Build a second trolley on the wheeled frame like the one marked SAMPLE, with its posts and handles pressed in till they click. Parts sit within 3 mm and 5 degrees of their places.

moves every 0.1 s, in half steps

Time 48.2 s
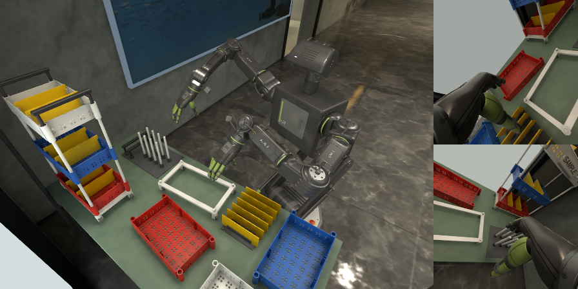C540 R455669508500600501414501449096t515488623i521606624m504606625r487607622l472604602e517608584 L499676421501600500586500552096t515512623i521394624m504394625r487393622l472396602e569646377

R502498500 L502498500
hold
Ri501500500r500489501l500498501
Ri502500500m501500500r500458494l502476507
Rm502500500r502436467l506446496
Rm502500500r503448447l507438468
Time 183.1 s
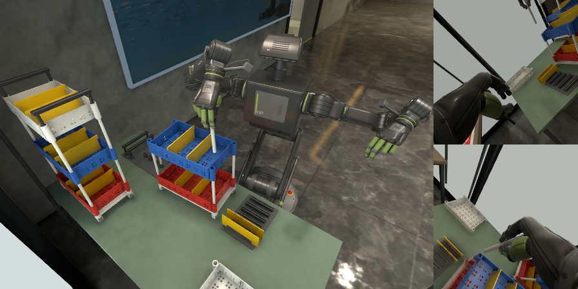C540 R489612412499600498461498408004t515536624i523556625m506555625r490543556l478542551e470609492 L635650410468592478576539553016t515469624i524437626m506438625r490459566l479461560e689665481

hold
hold
hold
hold
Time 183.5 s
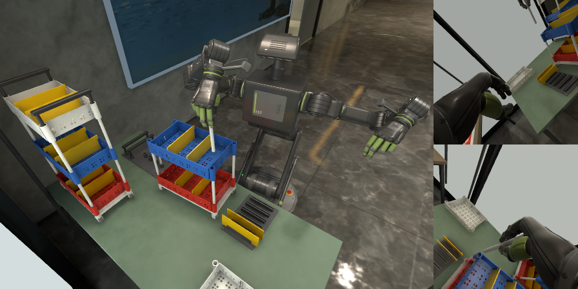C540 R489612412499600498461498408004t515536624i523556625m506555625r490543556l478542551e470608492 L634650410468592478576539553016t515469624i524437626m506438625r490459566l479461560e689665482

hold
hold
R494522505500500502500
R496548502500500504500
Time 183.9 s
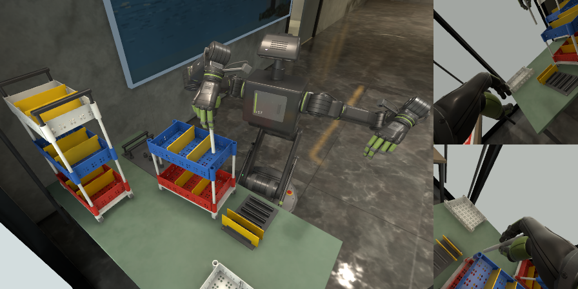C540 R489615413498600498461497408004t515536624i523556625m506555625r490543556l478542551e470609492 L634649410468592478576539553016t515469624i524437626m506438625r490459566l479461560e689665481

R494562501501500506500
R494562503501500506500
R496554502500502504500
R498542502
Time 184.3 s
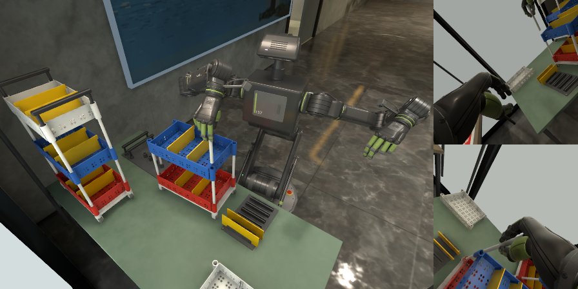C540 R488628413495600498460496408004t515536624i523556625m506555625r490543556l478542551e464617492 L634650410468592478576539553016t515469624i524437626m506438625r490459566l479461560e689665481

R498524502
hold
R498500502
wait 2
R498508500502500500500
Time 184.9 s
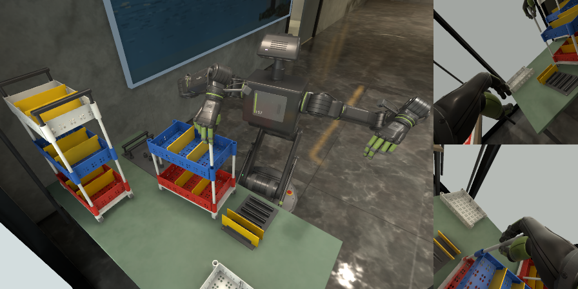C540 R488630413495600498460496408004t515536624i523556625m506555625r490543556l478542551e463619492 L634650410468592478576539553016t515469624i524437626m506438625r490459566l479461560e689665481

R498516498
R500524498502500500500
R498524500
R498516502
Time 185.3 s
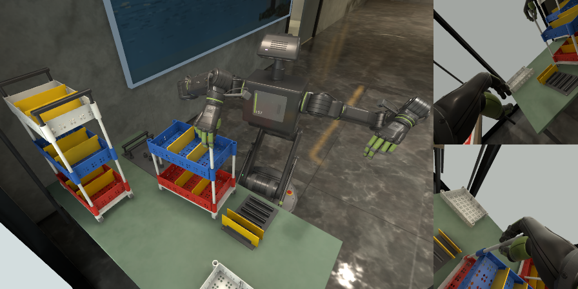C540 R488635412495600500460498408004t515536624i523556625m506555625r490543556l478542551e462621492 L634650410468592478576539553016t515469624i524437626m506438625r490459566l479461560e689665482

hold
hold
hold
R498508500t501511497i499496499m500493497
R498518500e496504502
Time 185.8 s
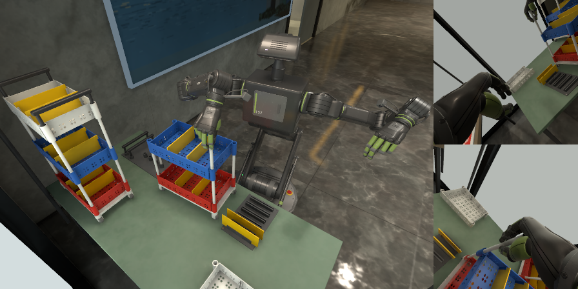C540 R488636412495600500460498408004t515536624i523556625m506555625r490543556l478542551e462622492 L634650410468592478576539553016t515469624i524437626m506438625r490459566l479461560e689665481

R498522500
R498520500
R496526500
R496534500
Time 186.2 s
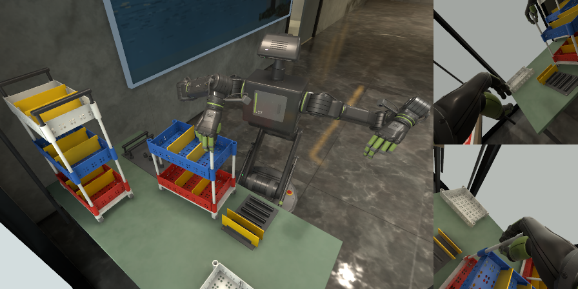C540 R488639412494600499460497408004t516537624i523556625m507554625r490543556l478542551e461624493 L635649410468592478576539553016t515469624i524437626m506438625r490459566l479461560e689665481

R496538498
R496538496i499495498m499496498
R496530496m499500500
Rt502512496m500499500
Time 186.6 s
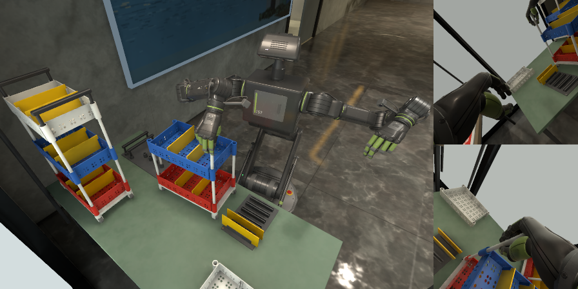C540 R488642412494600499460496408002t514536625i523556625m506550623r490543556l478542551e460625493 L635649411468592478576539553016t515469624i524437626m506438625r490459566l479461560e689665481

hold
hold
R496528496
R496532498
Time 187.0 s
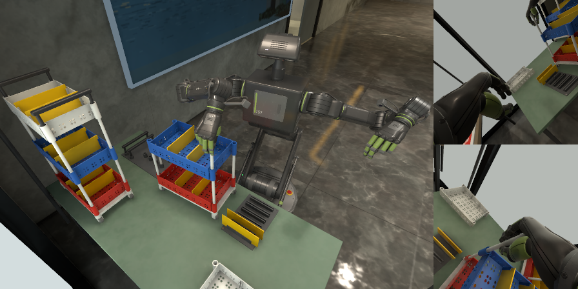C540 R488642412494600499460497408002t514536624i523556625m506550623r490543556l478542551e460626493 L635649411468592478576539553016t515469624i524437626m506438625r490459566l479461560e689665481

R496534498
hold
hold
hold
R498526496t501506498i500498499
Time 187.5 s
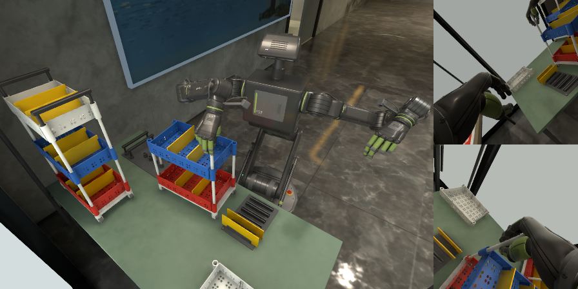C540 R488642412495600499460497408002t514536624i523556625m506550623r490543556l478542551e460626493 L635649411468592478576539553016t515469624i524437626m506438625r490459566l479461560e689665481

R498518496t500499500i500499500
R498512498t500498500i500502500m500502500
R500506498t500496500i500505500m500505500
R500500500t501491500i500511500m500515501r500499502l500499502
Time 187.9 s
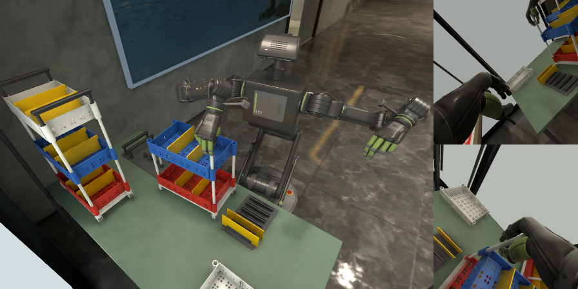C540 R488642412495600500460497408008t513532624i523559625m506552622r490543556l478542551e460625493 L634649410468592478576539553016t515469624i524437626m506438625r490459566l479461560e689665481

R500490500i500510500m500519502r501497503l500499504
R498466500t501495500i500506501m500515502r500498506l500499503
R498440502t501500500m500506502r500499504l501499505
R498416504m500500501
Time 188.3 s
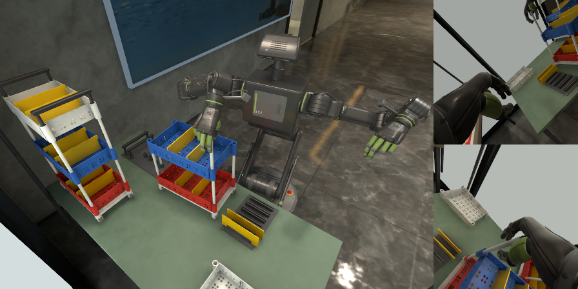C540 R488636411495600500460498408027t514526624i524567625m506569625r490540561l478540555e462622492 L634650410468592478576539553016t515469624i524437626m506438625r490459566l479461560e689665481

R500402504r500500502l501499504e536438494
R498392504r500500502e542432497
R491392511500500500500r500500502e542436499
R466412536r500500502l500500501e510456521
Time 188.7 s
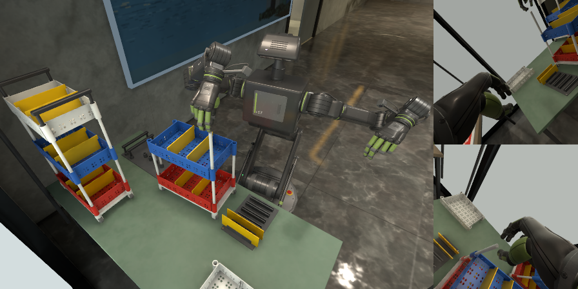C540 R487612413495600500460498408025t515527625i524567626m506567625r490540564l479539559e470609491 L635650410468592478576539553016t515469624i524437626m506438625r490459566l479461560e689665482

R437440565r500500502e473478545
R417476585500498498500r500500502e440506561 L496498502
R413504592e427526570
R415524590e426532580
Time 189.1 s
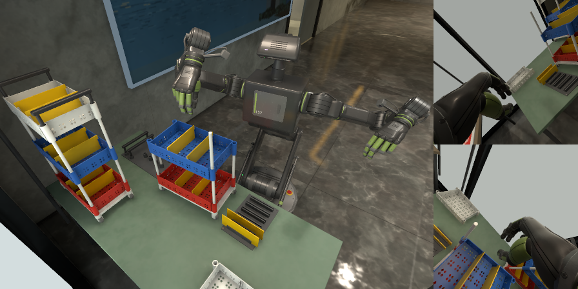C540 R470608431496600500461498408025t515527625i524566626m506567625r490540566l478539559e459609504 L634649410468592478576539553016t515469624i524437626m506438625r490459566l479461560e689665481

R419534585502498500500e433530590
R420544583502496498500e438540595
R422550583
R422556583
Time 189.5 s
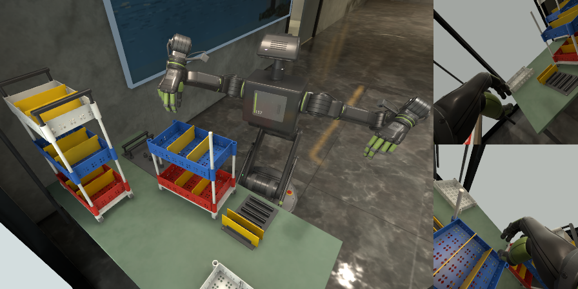C540 R453618449497600500463499407025t515527625i524566626m506567625r490540566l478539559e446617523 L634650410468592478576539553016t515469624i524437626m506438625r490459566l479461560e689665482

R424560581500498498500
R426566578
R428568576502498498500
R430572574
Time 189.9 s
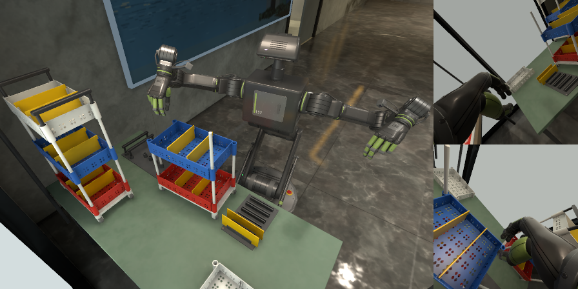C540 R437632465498600500464499407025t515527625i524566626m506567625r490540566l478539559e439630543 L634650410468592478576539553016t515469624i524437626m506438625r490459566l479461560e689665482

R433574572502498500500
R435578571500498500500
R437582569500498498500
R439584567502498498500
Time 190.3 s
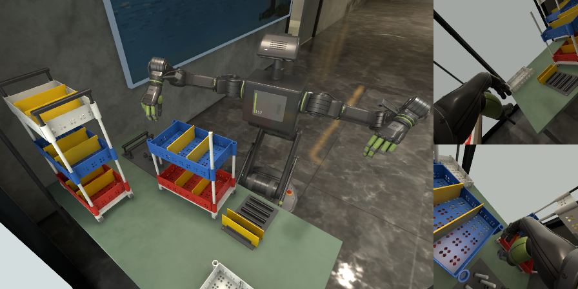C540 R424649481499600500466500406025t515527625i524566626m506567625r490540566l478539559e440640564 L634649410468592478576539553016t515469624i524437626m506438625r490459566l479461560e689665482

R441586565
R442590563500498500500
R444592560500498498500
R446596558500498498500
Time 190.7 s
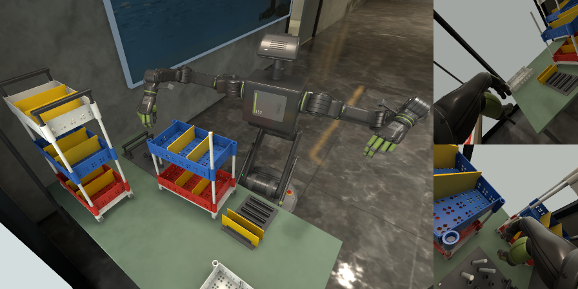C540 R412669494500600501467500406025t515527625i524566626m506567625r490540566l478539560e447643581 L634649410468592478576539553016t515469624i524437626m506438625r490459566l479461560e689665482

R450596556500498500500
R451600554500498500500
R455602549500498498500
R466608536
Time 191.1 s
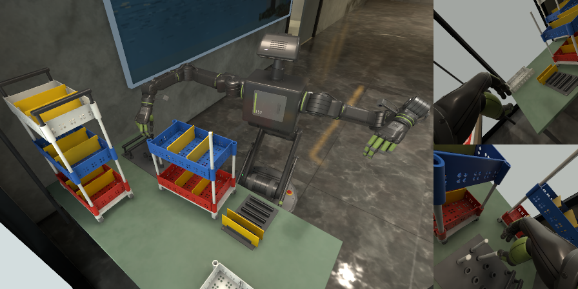C540 R403688505500600500468500405025t515527625i524566626m506567625r490540566l478539560e451642589 L634649411468592478576539553016t515469624i524437626m506438625r490459566l479461560e689665482

R476610523
R489602509
R498590502
R500576498
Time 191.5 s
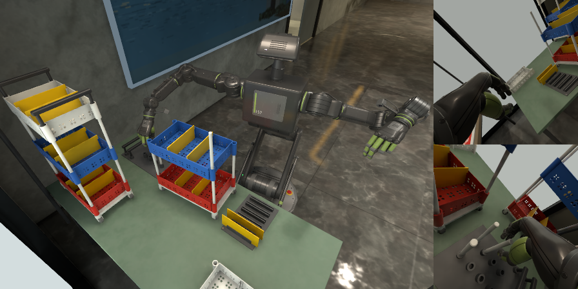C540 R400712508500600500469500405025t515527625i524566626m506567625r490540566l478539560e451643588 L634649410468592478576539553016t515469624i524437626m506438625r490459566l479461560e689665482

R500562498
R502536498
R500510498
hold
R500498498
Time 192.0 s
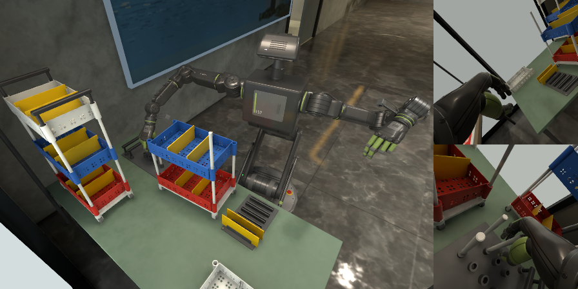C540 R400718508500600500468500405025t515527625i524566626m506567625r490540566l478539560e449644586 L634649410468592478576539553016t515469624i524437626m506438625r490459566l479461560e689665482

hold
hold
R500500496
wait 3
R500500498502498500500t500505500i500494500m500495500
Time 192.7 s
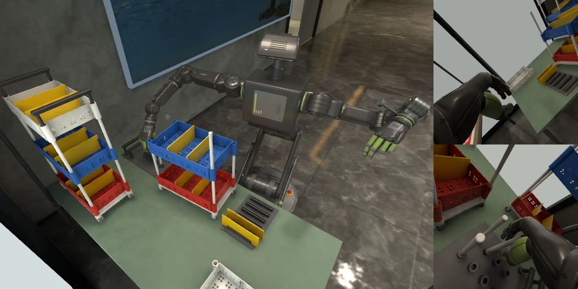C540 R400718508500600500469500405025t515527625i524566626m506567625r490540566l478539560e449644585 L634649410468592478576539553016t515469624i524437626m506438625r490459566l479461560e689665482

R502500500
Rt500505500i500494500m500495500
R500502500t500505500i500494500m500495500
Rt500505500i500494500m500495500
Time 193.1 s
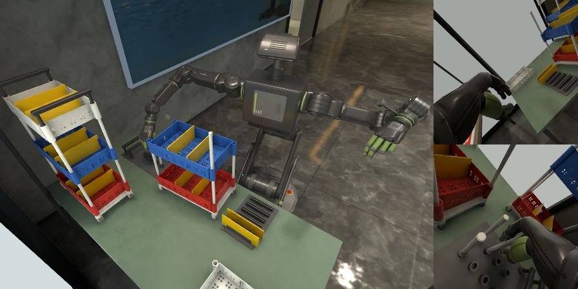C540 R400719508500600501469501405013t515533625i524560626m506561625r490540566l478539560e449644585 L634649410468592478576539553016t515469624i524437626m506438625r490459566l479461560e689665482

R500502498t500505500i500494500m500495500
R500502498t500505500i500493500m500495500
R500500498t500500499i500498499m500495500
R500488498t500504498i499497498m500499499
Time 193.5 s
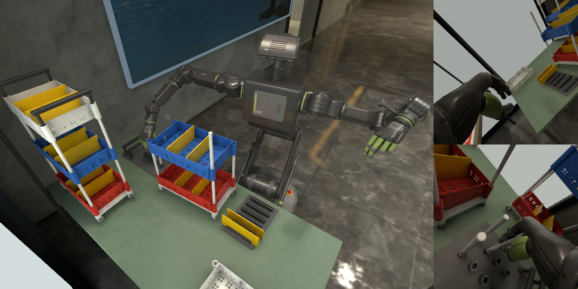C540 R400719508500600501469501405005t515535625i524554627m506557626r490540566l478539560e449644585 L634649410468592478576539553016t515469624i524437626m506438625r490459566l479461560e689665482

R500472498t501509497i499497498m500498498r500500499l501500499
R498452498t501513496i499496498m500498498r500500497l501500497
R498436500m500496498e510500517
R498414498500498500500t501510497i499494498r500500497
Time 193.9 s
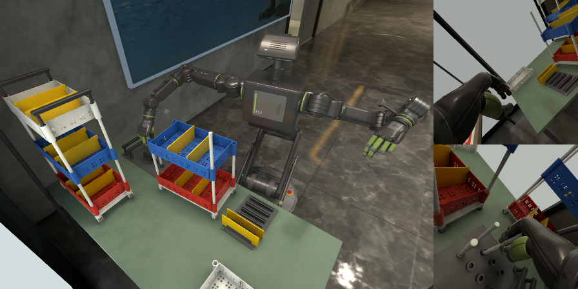C540 R400708508500600501469501405004t515537624i524554625m506557625r490540563l479539557e451643588 L634650410468592478576539553016t515469624i524437626m506438625r490459566l479461560e689665481

R494394497500494500500r500500497l501500498
R489380493500492500500l501500498
R489376489500492500500m500494497r500500497l500500498
R492372485500492500500t502511497r500500497l500500498
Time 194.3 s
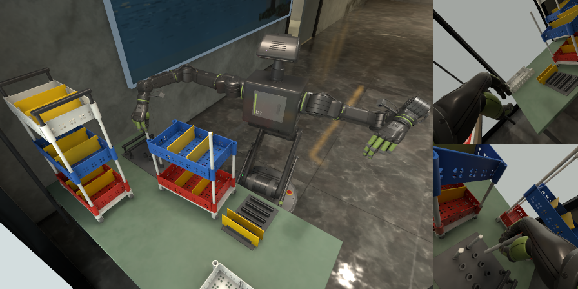C540 R398682507500600500475500403003t515537624i524553625m507557625r490540560l479539555e450643587 L634649410468592478576539553016t515469624i524437626m506438625r490459566l479461560e689666481

R498372480500492498500i498495498l500500498
R507374475500492498500r500501497l500501498
R517378468502490500500e471492439
R532382460502490500500e475480436
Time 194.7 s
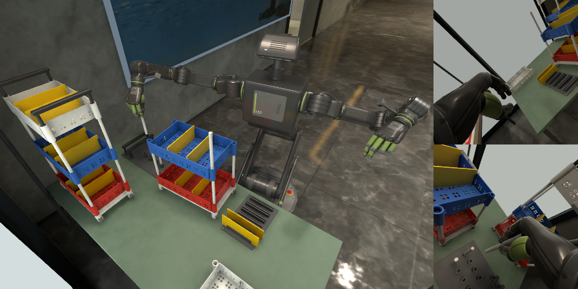C540 R400655501500600500481500402003t515537624i524554625m507557625r490541557l479540552e445643576 L634649411468592478576539553016t515469624i524437626m506438625r490459566l479461560e689665481

R549390454500492500500r500501499l500501499e479474440
R565402451500492500500
R579412449500492500500
R590426444500492500500r499501499l500501499
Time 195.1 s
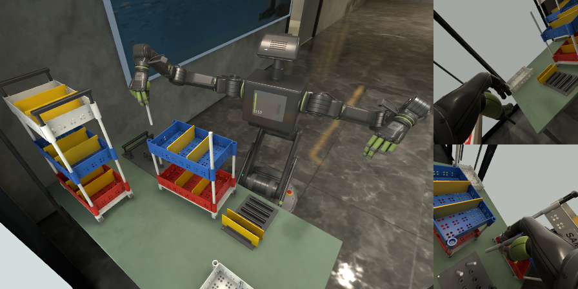C540 R415635491500600500487500401003t515537624i524554625m507557625r490542556l478541552e441638564 L634649410468592478576539553016t515469624i524437626m506438625r490459566l479461560e689665482

R598438443500490500500
R605450444500490498500
R609458446500492498500
R613466446500492500500e499472454
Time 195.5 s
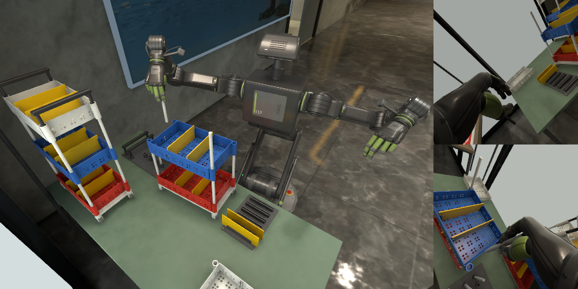C540 R438625479500600500493500400003t515537624i524554625m507557625r490542556l478542551e439633553 L634649410468592478576539553016t515469624i524437626m506438625r490459566l479461560e689665482

R613472446500490500500e501472454
R615480447500490498500e502474447
R617486447500492498500e506472441
R617490449500492498500
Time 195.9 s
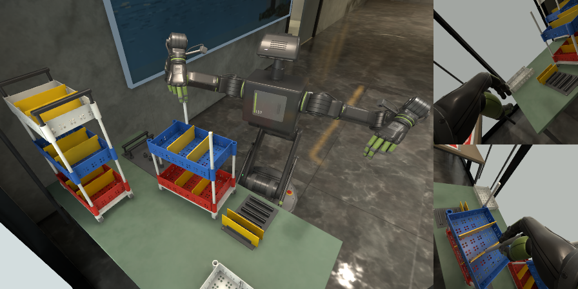C540 R463620468500600500500500400003t515537624i524554625m507557625r490542556l478542551e440626542 L634650410468592478576539553016t515469624i524437626m506438625r490459566l479461560e689665482

R617494451498492498500
R617498451498490498500
R617502451500490500500
R616508453500492500500
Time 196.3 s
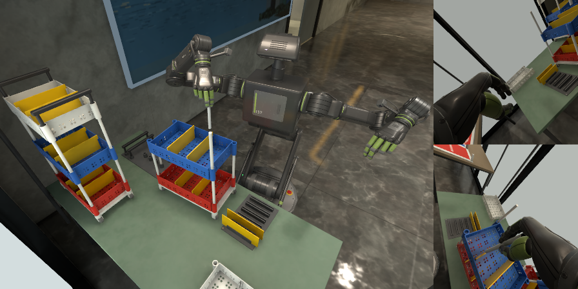C540 R489620457500600500507500400003t515537624i524554625m507557625r490542556l478542551e444620526 L634650410468592478576539553016t515469624i524437626m506438625r490459566l479461560e689665482

R614514455498492498500e533472430
R600518461498492498500e532476440
R585524469500494498500
R552532482500496498500
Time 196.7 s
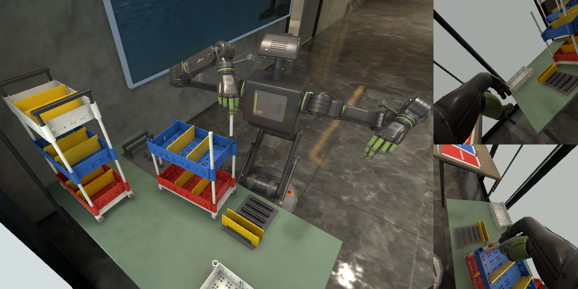C540 R510625450500600499511499401003t515537624i524554625m507557625r490542556l478542551e451615512 L635650410468592478576539553016t515469624i524437626m506438625r490459566l479461560e689665482

R523538491
R504526498
R498510500
hold
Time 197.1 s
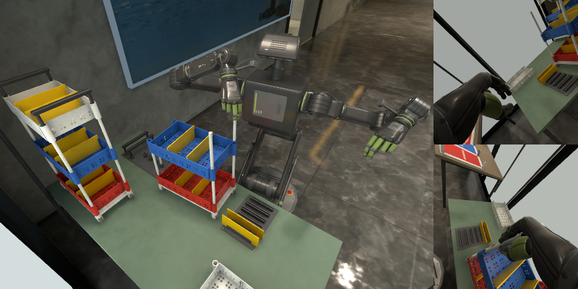C540 R512630449501600499512499401003t515537624i524554625m507557625r490542556l478542551e451617510 L634650410468592478576539553016t515469624i524437626m506438625r490459566l479461560e689665482

hold
hold
hold
R496498502
hold
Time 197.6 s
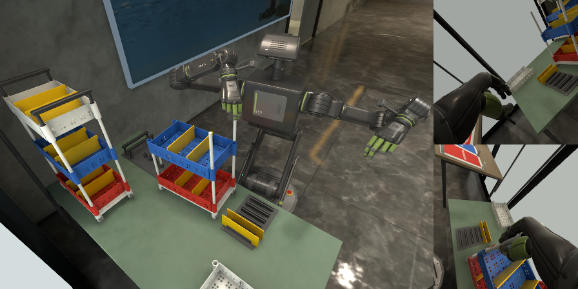C540 R512630449501600499512499401003t515537624i524554625m507557625r490542556l478542551e451617510 L634650410468592478576539553016t515469624i524437626m506438625r490459566l479461560e689665482

R496498502
hold
hold
R498508500
R496516500502500500500
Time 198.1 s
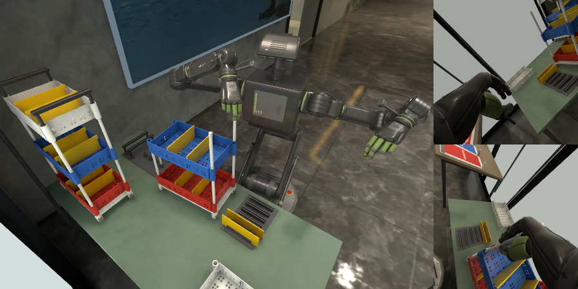C540 R512631449501600499512499401003t515537624i524554625m507557625r490542556l478542551e451618511 L635650410468592478576539553016t515469624i524437626m506438625r490459566l479461560e689665482

R496524502
R496526502
R498516500
hold
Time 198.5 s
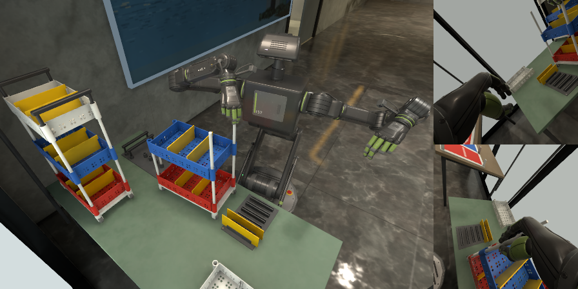C540 R511635449501600500512500401003t515537624i524554625m507557625r490542556l478542551e450620511 L634650410468592478576539553016t515469624i524437626m506438625r490459566l479461560e689665482

hold
hold
R496510500
R496522500
R496526500
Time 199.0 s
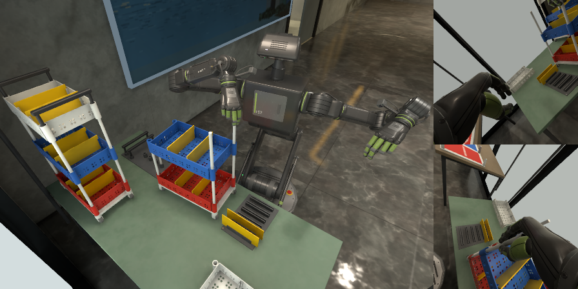C540 R511637449501600500512500401003t515537624i524554625m507557625r490542556l478542551e449621511 L635650410468592478576539553016t515469624i524437626m506438625r490459566l479461560e689665482

R498524500
R498530500t503511496r500501500
R496538498
R494538499
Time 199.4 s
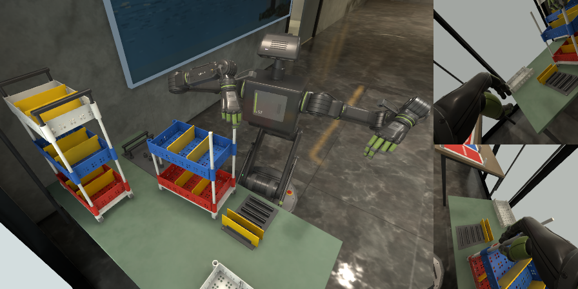C540 R512641449501600499512499401003t517537624i524553625m507556624r490543556l478542551e448624511 L635650410468592478576539553016t515469624i524437626m506438625r490459566l479461560e689665482

R494538499i499497499m499495498
R496532498t499512496i499495498m499496499
hold
hold
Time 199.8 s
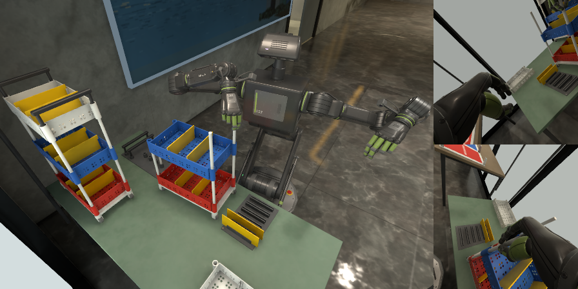C540 R512642449501600498512498401002t518537624i524551624m506555624r490543556l478542551e448625511 L635650411468592478575539553016t515469624i524437626m506438625r490459566l479461560e689665482

hold
hold
hold
hold
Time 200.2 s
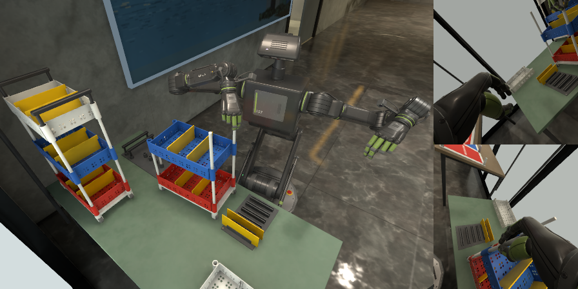C540 R512642449501600499512498401002t518537624i524551624m506555624r490543556l478542551e448625511 L635650410468592478576539553016t515469624i524437626m506438625r490459566l479461560e689665482

hold
hold
R494524501t499508497i499498499m500498499
R494518501t500502500i500499500m500499500
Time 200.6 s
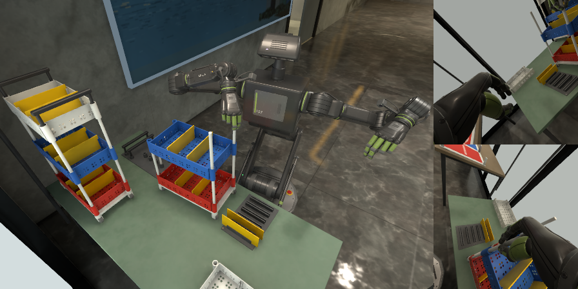C540 R512642449501600499512499401002t518536624i524552624m506556624r490543556l478542551e448625511 L635650410468592478576539553016t515469624i524437626m506438625r490459566l479461560e689665482

R494512499t500499500i500501500m500501500
R494506501t500497500i500503500m500503500
R494502501t500495500i500507500m500506500
R494492501t498490500i501515500m500512501r500499502l500499501
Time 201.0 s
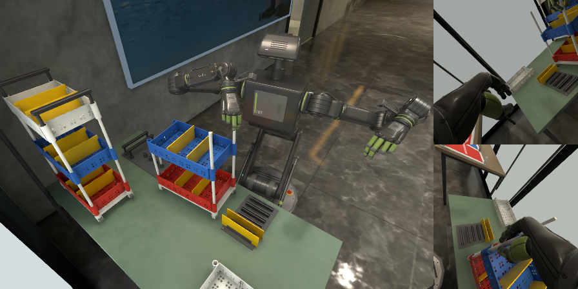C540 R512642449500600500512500401011t518532624i524556625m506560624r490543556l478542551e448624511 L635650410468592478576539553016t515469624i524437626m506438625r490459566l479461560e689665482

R494468501500500498500t498493500i501516500m500509501r500498506l501498505e504480504
R496442500t498496500i500509501m501505501r500498505l500498504
R498418500i499502501r500497505l501498506
R498402500t499500500r500498503
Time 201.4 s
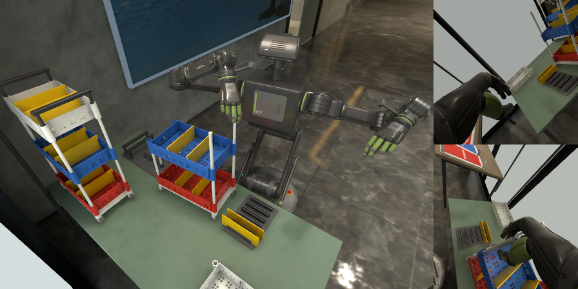C540 R511629449501600500512499401026t516527624i524568626m506567625r490540562l478539556e450618511 L634650410468592478576539553016t515469624i524437626m506438625r490459566l479461560e689665482

R494396503r500499503l501499504
R481400510i500499500
R443436528r500501502
R406474546500502500500e466512560
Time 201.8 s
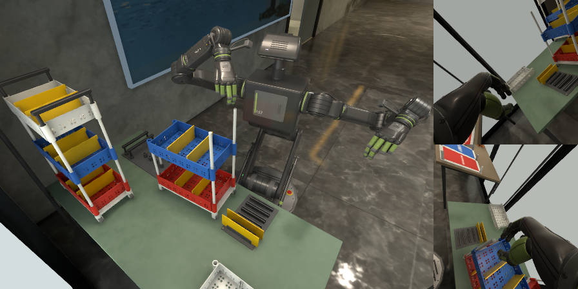C540 R506612451501600500512499401025t515527624i524567626m507567625r490539565l479539559e453610512 L635650410468592478575539553016t515469624i524437626m506438625r490459566l479461560e689665482

R385502557500508500500e456528577
R386514559500512500500r500500501e458536579
R392524558500512500500e462544579
R395530556502512500500e469544582
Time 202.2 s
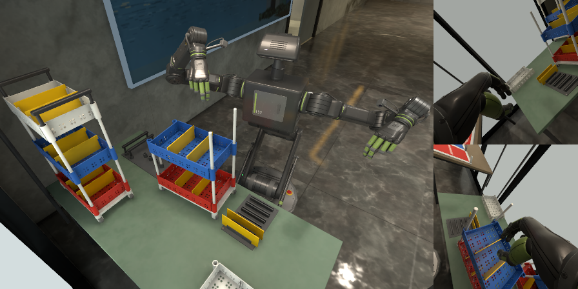C540 R480615465502600499504499400025t515527624i524567626m507567625r490540566l479539559e444618529 L634650410468592478576539553016t515469624i524437626m506438625r490459566l479461560e689665482

R398538557502514502500
R400546559500514502500
R402552561500512500500
R406558560502512500500
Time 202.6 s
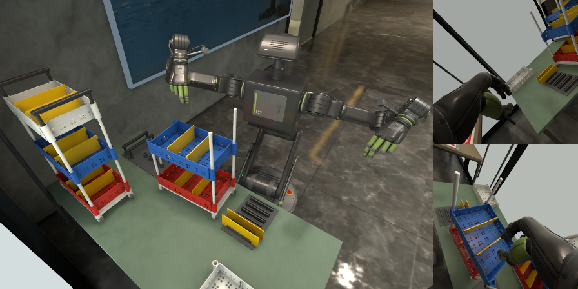C540 R459626478501600500495500400025t515527624i524567626m507567625r490540566l479539559e439629549 L634650410468592478576539553016t515469624i524437626m506438625r490459566l479461560e689665482

R410564558502514500500
R415568555500514502500
R420574557500514502500
R424578557500512500500
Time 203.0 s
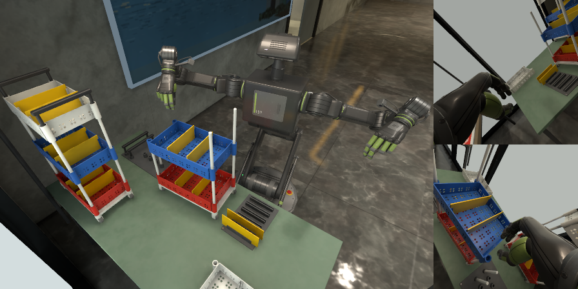C540 R441641490501600500484500401025t515527624i524567626m507567625r490540566l479539559e442639569 L634649410468592478576539553016t515469624i524437626m506438625r490459566l479461560e689665482

R429584554500512500500
R435588553500514500500
R441594551502514502500
R447600548502512502500e544510568
